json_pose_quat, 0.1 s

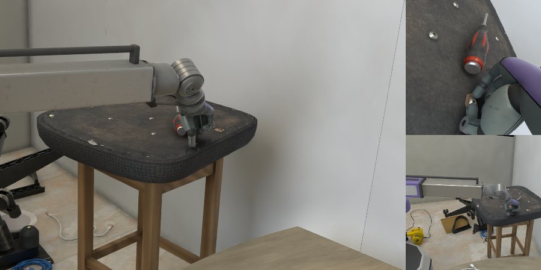R 558 729 197, 18 4 -98, -21 98 0, 0, tips 18 35 104, 19 61 104, 6 36 87, -8 32 79, -18 33 70. Camera 964 -712 783, -24 90 -35, 96 28 7
{"arm": {"position": [0.558, 0.729, 0.197], "rotation": [0.093, -0.103, 0.990, 0.010], "gripper": 0.000, "thumb": [0.018, 0.035, 0.104], "index": [0.019, 0.061, 0.104], "middle": [0.006, 0.036, 0.087], "ring": [-0.008, 0.032, 0.079], "little": [-0.018, 0.033, 0.070]}}

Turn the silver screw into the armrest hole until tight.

{"arm": {"position": [0.558, 0.728, 0.195], "rotation": [0.093, -0.099, 0.991, 0.009], "thumb": [0.018, 0.037, 0.104], "index": [0.020, 0.057, 0.103], "ring": [-0.008, 0.032, 0.078], "little": [-0.018, 0.032, 0.070]}}
